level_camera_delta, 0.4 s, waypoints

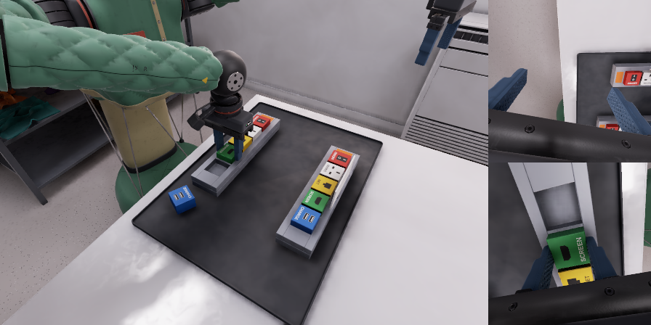R -40 482 539, 0 100 1, -84 0 54, 44. L 415 271 631, 0 100 0, -72 0 -69, 110. Camera 538, 0 70 72, 100 1 0

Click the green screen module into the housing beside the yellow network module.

R501498501500500500522 L500500501500500500500
